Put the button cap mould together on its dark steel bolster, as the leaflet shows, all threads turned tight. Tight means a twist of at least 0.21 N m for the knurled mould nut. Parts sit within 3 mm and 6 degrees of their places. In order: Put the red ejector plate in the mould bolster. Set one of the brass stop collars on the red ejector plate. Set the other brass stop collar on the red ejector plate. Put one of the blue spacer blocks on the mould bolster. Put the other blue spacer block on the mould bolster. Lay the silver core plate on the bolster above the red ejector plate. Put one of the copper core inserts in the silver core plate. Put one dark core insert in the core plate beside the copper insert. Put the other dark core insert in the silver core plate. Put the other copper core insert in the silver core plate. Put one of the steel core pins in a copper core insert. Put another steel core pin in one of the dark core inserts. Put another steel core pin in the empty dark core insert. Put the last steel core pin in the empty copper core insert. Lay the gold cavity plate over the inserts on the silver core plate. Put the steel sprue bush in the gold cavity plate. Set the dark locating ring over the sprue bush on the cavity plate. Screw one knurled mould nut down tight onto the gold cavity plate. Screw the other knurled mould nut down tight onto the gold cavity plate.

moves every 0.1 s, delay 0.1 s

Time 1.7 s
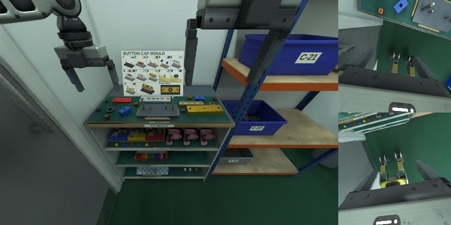C539 R524524300500600500600500503110e589481273 L441547335500600500600500503110e397502279 E498539

hold
R505503497 L505500497
R513506492 L513501491
R527513484 L526501482
R539520477 L539502473
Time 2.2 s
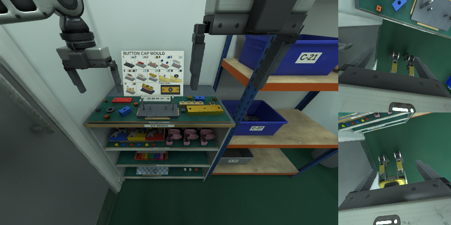C539 R528526297500600500600500503110e592483272 L445547333500600500600500503110e398502279 E498539

R546525473e545526474 L548503468e512490504
R548527472e545531469 L551504466e517487506
R548528471e543539468 L551504466e521487508
R548528471e540547466 L551504466e525488510
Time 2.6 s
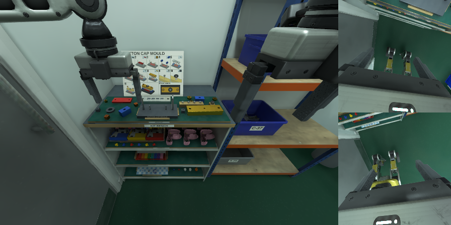C539 R547537286500600500600500503110e611494261 L465549319500600500600500503110e403498280 E498539

R548527472e535554463 L551504465e529487510
R547526472 L551504465e533487510
R540521476 L550504466e537487509
R529515483 L549504467e540488507
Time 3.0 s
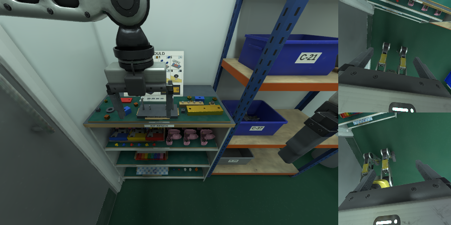C539 R567549273499600501600501503110e626517245 L487551304500600500600500503110e415493285 E498539

R517507490 L540503473
R507502496 L528502481
L514501490
L505500497
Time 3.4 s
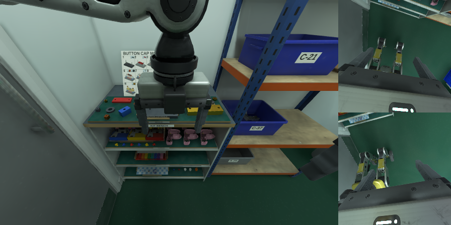C539 R573551270500600500600500503110e629529238 L502552293499600500600501503110e430488287 E498539

hold
hold
hold
B500500497
B500500489
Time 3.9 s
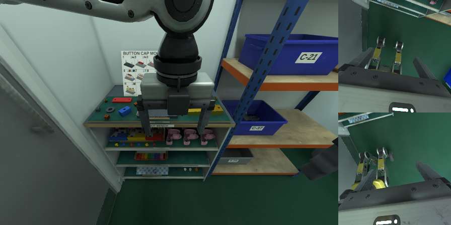C539 R573551270500600500600500503110e629529238 L502552293500600500600500503110e431488287 E498539

B500500478
B500500467
L501500500 B500500456
B500500447
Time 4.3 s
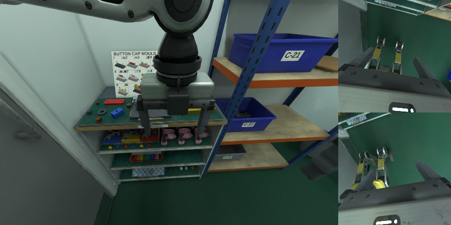C539 R573551270500600500600500503110e629529240 L502552293500600500600500503110e430488286 E498539

R501500499 B500500439
B500500432
B500500427
B500500423
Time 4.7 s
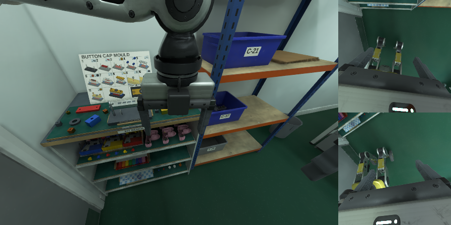C539 R573551270500600500600500503110e628529241 L503552293500600500600500503110e429488285 E498539

B500500421
L501500499 B500500420
B500500422
L500500500 B500500424
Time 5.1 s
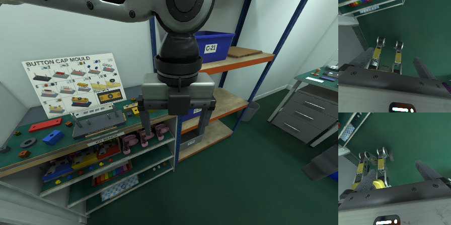C539 R573551270500600500600500503110e628529241 L503552293500600500600500503110e429488285 E498539

B500500429
B500500434
B500500442
B500500450
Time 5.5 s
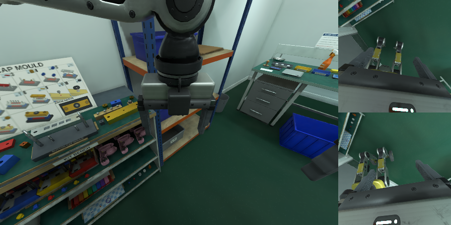C539 R573551270500600500600500503110e628529240 L503552293500600500600500503110e430488285 E498539

B500500459
B500500469
L499500500 B500500481
R499500501 B500500492
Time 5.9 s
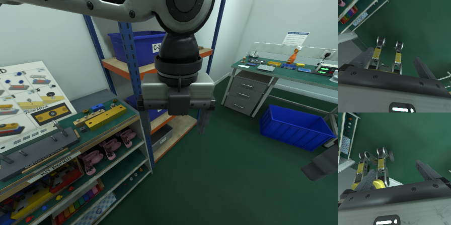C539 R573551270500600500600500503110e629529239 L503552293500600500600500503110e431488286 E498539

B506500502
B517500511
B530500518
B541501525
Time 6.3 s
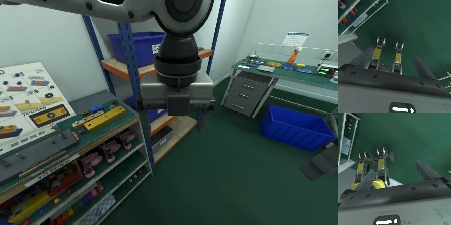C539 R573551270500600500600500503110e629529236 L503552293500600500600500503110e432488286 E498539

B551502530
R499500501 L499500501 B558502534
B562502537
B564502539
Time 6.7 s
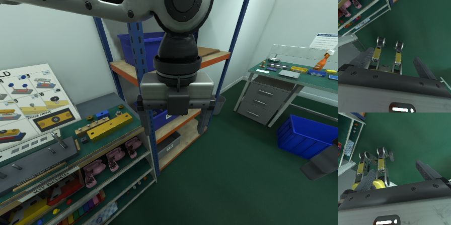C539 R573551270500600500600500503110e629529233 L502552293500600500600500503110e432488284 E498539

B563502538
B559502536
R500500500 B552502532
B543501526
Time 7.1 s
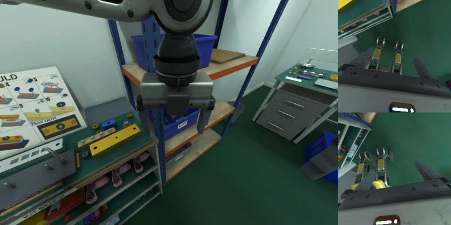C539 R573551270500600500600500503110e629529233 L502552293500600500600500503110e432488284 E498539

B533501520
B521501513
R500500498
hold
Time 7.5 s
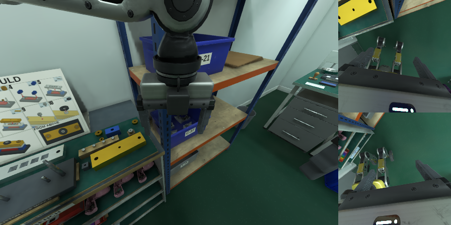C539 R573551270500600500600500503110e629529237 L502552293500600499600500503110e431488286 E498539

hold
hold
hold
hold
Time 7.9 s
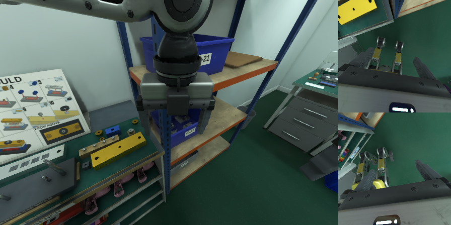C539 R573552270500600500600500503110e629529238 L502552293500600500600500503110e431488287 E498539

hold
E507499
E529498
E560496
E594494
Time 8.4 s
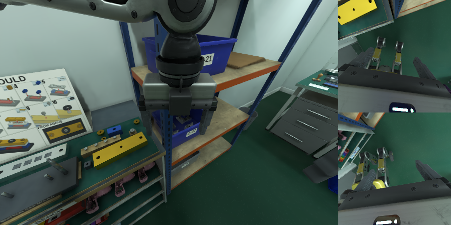C539 R574552267500600500600500499110e629529233 L505552293500600500600500500110e433488289 E500539

E621492
E637490
E640490
E630490
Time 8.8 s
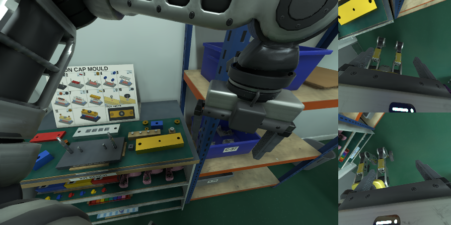C537 R584552230500600500589500455110e618530175 L533552283500600500589500455110e467489312 E526538

E606492
E573495
hold
hold
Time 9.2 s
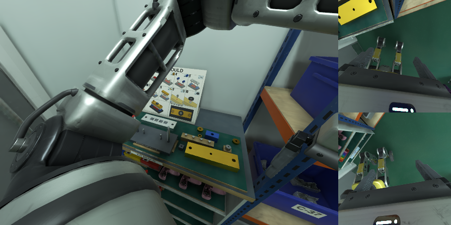C535 R575553189500600500558500418110e579531125 L555553261500600500558500418110e511490317 E555535

hold
hold
hold
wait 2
L493500509500496500500
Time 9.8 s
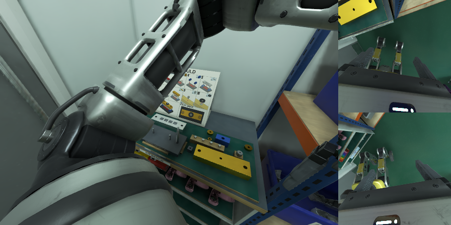C535 R573553185500600500553500415110e573531120 L557553257500600500553500415110e516490316 E558535

L485500520500491500500
L473500535500485500500
L464500545500481500500e451500535
L460500551500478500500e442505536
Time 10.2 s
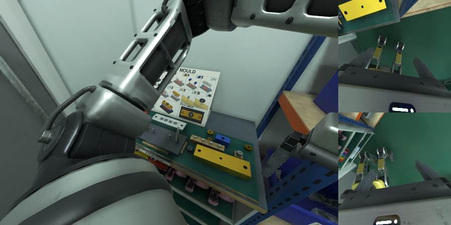C535 R573553185500600500553500415110e573531120 L551553266500600500563500422110e508490323 E558535

L459500552500477500500e437511533
L459500553501477500500
L459499553501477501500
L459500553500477501500
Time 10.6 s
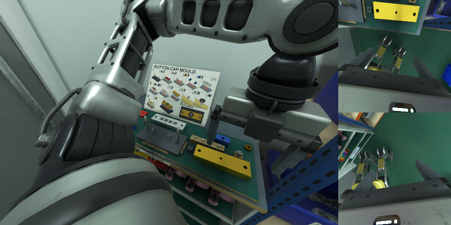C535 R573553185500600500553500415110e573531120 L534553288501600500585499447110e481495338 E558535

L459500553500477501500
L458500554501477501500
L458500554501477501460
L458500553501477501460
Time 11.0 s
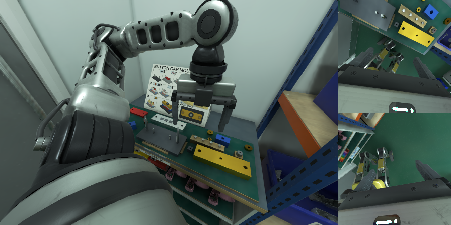C535 R573553185500600500553500415110e573531120 L516553310501600499598499479110e454512344 E558535

L461501550501478501460
L473502536501484501488
L488502517
L497500505
